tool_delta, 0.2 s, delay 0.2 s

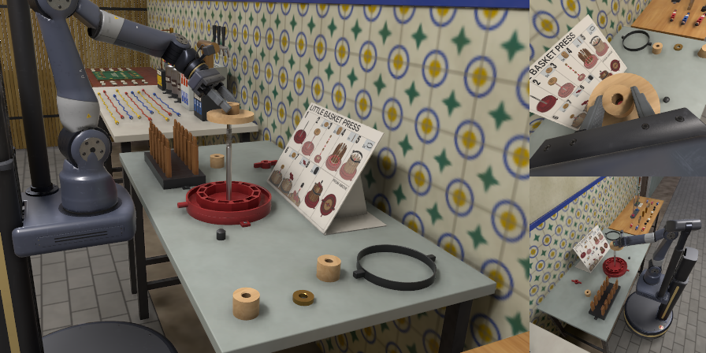R -86 270 1357, 72 64 -28, -36 0 -93, 47. Base. Camera 587, 1 33 94, 100 -3 0

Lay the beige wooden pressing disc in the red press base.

R481478493514499488492 B500500500
